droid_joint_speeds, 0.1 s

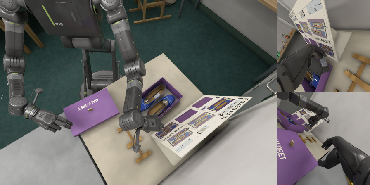R joints 34 22 -35 86 87 -48 -54, 518 1 133, 21 54 -82, 29 76 58, 46, tips 15 16 124, 24 78 125, 6 78 126, -10 40 66, -21 39 59. L joints 47 21 -13 67 -13 -114 81, 531 427 118, -8 -3 -100, 8 -100 2, 37, tips 15 -20 125, 24 -71 125, 6 -72 125, -10 -40 65, -21 -39 58. Torso joints 350. Base. Camera 689 354 902, -42 1 -91, -1 100 1

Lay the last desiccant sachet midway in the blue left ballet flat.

[0.01, 0.00, -0.01, 0.02, -0.02, 0.00, 0.04, 0.51, 0.000, 0.000, 0.000, 0.000, 0.000, 0.000, 0.000, 0.000, 0.000, 0.000, 0.000, 0.000, 0.000, 0.000, 0.000, 0.02, -0.53, 1.04, -0.06, -1.28, -0.03, -0.41, 0.65, 0.000, 0.000, 0.000, 0.000, 0.000, 0.000, 0.000, 0.000, 0.000, 0.000, 0.000, 0.000, 0.000, 0.000, 0.000, -0.009, 0.000, 0.000, 0.00]
